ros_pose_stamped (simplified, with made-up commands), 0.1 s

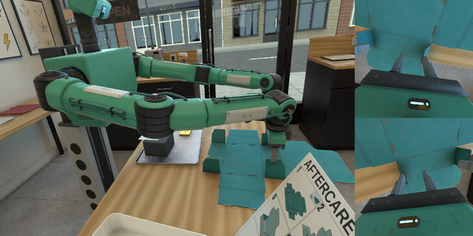R 772 -55 89, 0 25 -97, -3 97 25, 46. L 767 107 89, 2 -24 -97, -3 97 -24, 46. Base. Camera 699 -761 525, -34 86 -38, 94 32 -11
right_pose: {position: {x: 0.7725, y: -0.0549, z: 0.0894}, orientation: {x: -0.016, y: 0.992, z: 0.125, w: 0.002}}
right_gripper: {position: 0.0461}
left_pose: {position: {x: 0.7668, y: 0.1070, z: 0.0895}, orientation: {x: -0.013, y: 0.993, z: -0.121, w: 0.006}}
left_gripper: {position: 0.0460}
base: {forward: 0.0000, left: 0.0000, turn_left: 0.000}

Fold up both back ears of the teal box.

right_pose: {position: {x: 0.7719, y: -0.0367, z: 0.0687}, orientation: {x: -0.015, y: 0.984, z: 0.180, w: 0.000}}
right_gripper: {position: 0.0401}
left_pose: {position: {x: 0.7674, y: 0.0893, z: 0.0688}, orientation: {x: -0.014, y: 0.984, z: -0.177, w: 0.007}}
left_gripper: {position: 0.0410}
base: {forward: -0.0001, left: 0.0000, turn_left: 0.000}
